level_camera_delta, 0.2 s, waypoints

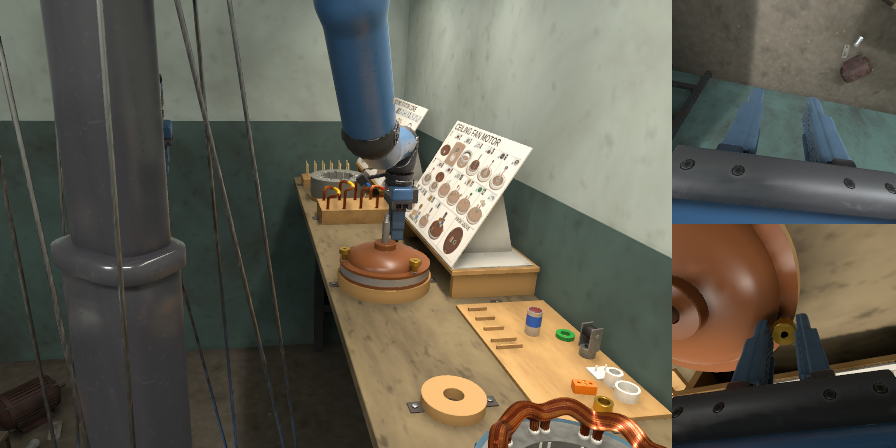R 155 428 1218, -1 100 0, -10 0 99, 25. L -443 298 1288, -5 97 25, -98 -1 -19, 40. Base. Camera 515, 1 32 95, 100 -2 0

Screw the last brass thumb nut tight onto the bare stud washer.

R501500500499549499490 L500500500500501500500 B500500500
